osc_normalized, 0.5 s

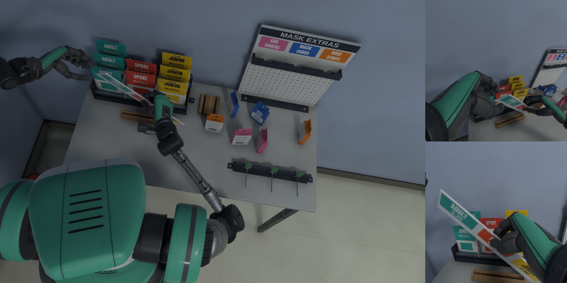R 513 5 1012, 43 66 -61, 89 -20 41, 0, tips 15 40 124, 20 55 125, 4 53 124, -13 52 121, -27 55 109. L 494 166 1162, 10 -70 -71, -99 1 -16, 26, tips 15 -26 125, 21 -67 125, 4 -67 125, -13 -68 122, -28 -70 109. Base. Camera -65 -170 2043, 41 -7 -91, 12 -98 13

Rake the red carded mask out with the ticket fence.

[-0.005, 0.002, 0.001, 0.000, 0.000, 0.000, 1.00, 0.000, 0.000, 0.000, 0.000, 0.000, 0.000, 0.000, 0.000, 0.000, 0.000, 0.000, 0.000, 0.000, 0.000, 0.000, 0.091, -0.089, -0.070, 0.007, -0.234, -0.196, 0.46, 0.000, 0.000, 0.000, 0.000, 0.000, 0.000, 0.000, 0.000, 0.000, 0.000, 0.000, 0.000, 0.000, 0.000, 0.000, 0.000, 0.000, 0.000]
